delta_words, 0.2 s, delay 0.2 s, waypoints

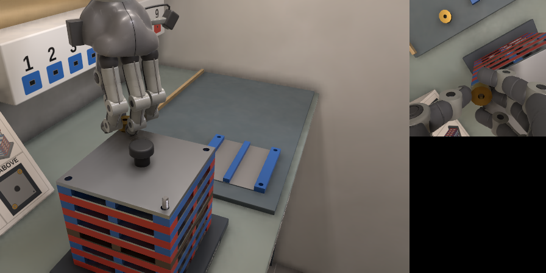R -118 261 498, 0 100 0, 60 0 -80, 24, tips 0 -20 175, 30 8 173, 0 27 179, -30 8 173. Base. Camera 462, 2 51 86, 100 -4 0

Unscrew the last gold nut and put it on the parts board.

R right 2 down 1 near 2 cw 27 open 16t500489500i500517503m500509500r500517503 B500500499
